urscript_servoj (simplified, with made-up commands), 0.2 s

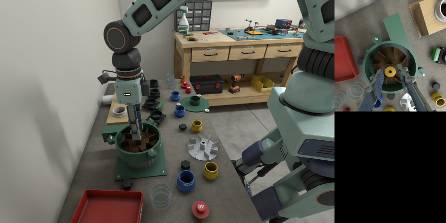R joints -40 42 -34 92 28 55 165, 546 153 141, 0 1 -100, 19 -98 -1, 38. Torso joints 376. Base. Camera 356 551 505, 18 -80 -57, -98 -21 -2
servoj([-0.6983, 0.7376, -0.5989, 1.6013, 0.4930, 0.9600, 2.8805])
rq_move(186)
set_torso([0.376])
set_base([0.000, 0.000, 0.0000])

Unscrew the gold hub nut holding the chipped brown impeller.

servoj([-0.6969, 0.7385, -0.5985, 1.6013, 0.4937, 0.9589, 2.8805])
rq_move(254)
